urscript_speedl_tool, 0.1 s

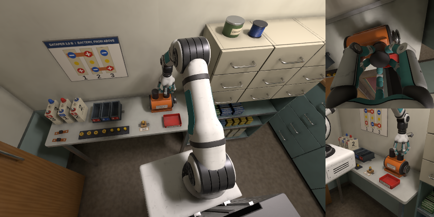R 28 781 698, 0 100 0, 48 0 -88, 47, tips 0 -32 147, 31 -10 147, 18 26 147, -19 25 147, -30 -10 147. Camera 1777, 0 82 57, 100 0 0

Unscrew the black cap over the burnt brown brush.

speedl(in_tool([0.000, 0.000, 0.000, -0.01, 0.00, -1.92]), a=5)
rq_move(205)
set_thumb([0.000, 0.007, -0.013])
set_index([-0.026, 0.014, -0.014])
set_middle([-0.012, -0.013, -0.023])
set_ring([0.013, -0.023, -0.014])
set_little([0.024, 0.011, -0.016])
